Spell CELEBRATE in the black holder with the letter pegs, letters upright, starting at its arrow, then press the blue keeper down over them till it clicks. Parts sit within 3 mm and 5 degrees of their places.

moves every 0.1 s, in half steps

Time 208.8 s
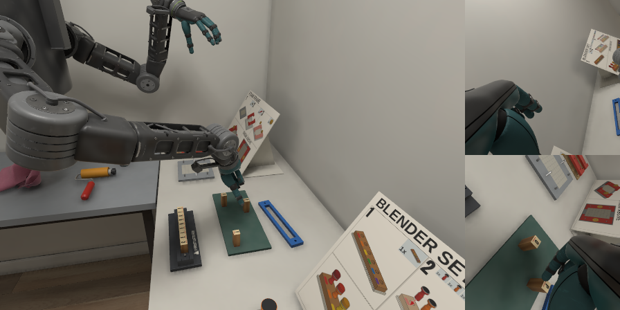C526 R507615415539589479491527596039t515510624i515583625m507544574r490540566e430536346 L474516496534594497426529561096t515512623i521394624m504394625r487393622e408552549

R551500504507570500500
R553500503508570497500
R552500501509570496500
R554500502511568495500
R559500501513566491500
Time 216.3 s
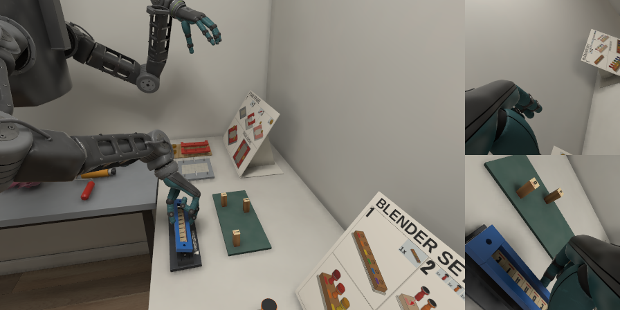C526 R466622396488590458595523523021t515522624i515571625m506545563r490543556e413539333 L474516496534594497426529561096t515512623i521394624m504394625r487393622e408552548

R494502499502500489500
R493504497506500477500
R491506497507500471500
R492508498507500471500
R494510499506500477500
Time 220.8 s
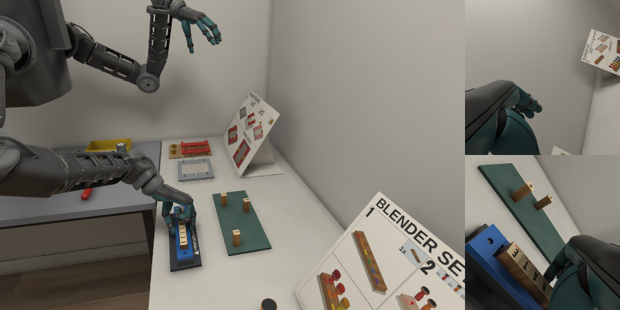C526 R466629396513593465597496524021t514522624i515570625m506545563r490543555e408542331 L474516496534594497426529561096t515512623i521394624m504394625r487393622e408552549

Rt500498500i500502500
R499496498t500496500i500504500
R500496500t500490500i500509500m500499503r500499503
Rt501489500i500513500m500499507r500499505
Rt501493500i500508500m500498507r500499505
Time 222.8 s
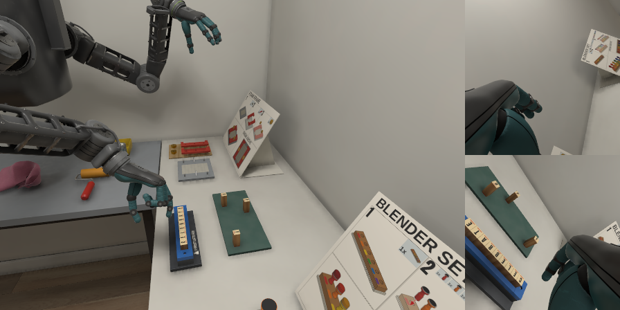C526 R453603379512593465597496523039t515510624i515583626m506543575r490540566e391513318 L474516496534594497426529561096t515512623i521394624m504394625r487393622e408552548

hold
hold
hold
hold
hold
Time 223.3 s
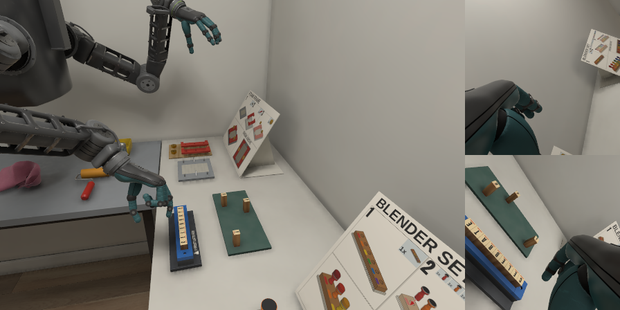C526 R453603379512593465597496523039t515510624i515583626m506543575r490540566e391513318 L474516496534594497426529561096t515512623i521394624m504394625r487393622e408552548

done
